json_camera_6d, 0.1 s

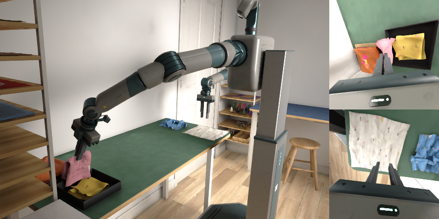R 305 53 1953, -3 97 23, -81 -16 57, 34. L -376 205 1119, -37 80 46, 71 57 -41, 4. Base. Camera 1396, 2 -97 -24
{"right": {"position": [0.305, 0.053, 1.953], "rotation": [-0.592, 0.170, -0.788, -0.806, -0.155, 0.572], "gripper": 0.034}, "left": {"position": [-0.376, 0.205, 1.119], "rotation": [0.594, -0.178, 0.784, 0.713, 0.567, -0.412], "gripper": 0.004}, "base": [0.000, 0.000, 0.000]}

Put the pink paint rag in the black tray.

{"right": {"position": [0.305, 0.053, 1.953], "rotation": [-0.592, 0.168, -0.788, -0.806, -0.155, 0.572], "gripper": 0.034}, "left": {"position": [-0.356, 0.219, 1.106], "rotation": [0.594, -0.181, 0.784, 0.710, 0.575, -0.406], "gripper": 0.000}, "base": [0.000, 0.000, 0.000]}
